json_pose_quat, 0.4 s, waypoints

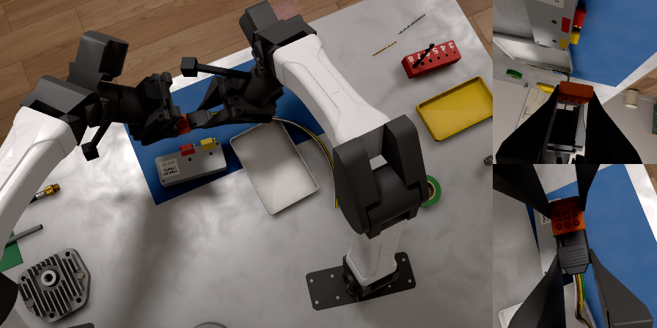R 401 -80 114, -12 58 -81, 99 5 -11, 32. L 397 -19 115, -3 -70 -71, 99 6 -10, 33. Camera 127 -97 902, 22 -5 -98, -21 -98 0
{"right": {"position": [0.401, -0.080, 0.114], "rotation": [0.258, -0.666, -0.678, -0.174], "gripper": 0.032}, "left": {"position": [0.397, -0.019, 0.115], "rotation": [0.242, 0.622, 0.685, -0.291], "gripper": 0.033}}

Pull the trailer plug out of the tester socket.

{"right": {"position": [0.400, -0.079, 0.113], "rotation": [0.259, -0.668, -0.676, -0.173], "gripper": 0.022}, "left": {"position": [0.396, -0.018, 0.114], "rotation": [0.242, 0.623, 0.685, -0.290], "gripper": 0.023}}
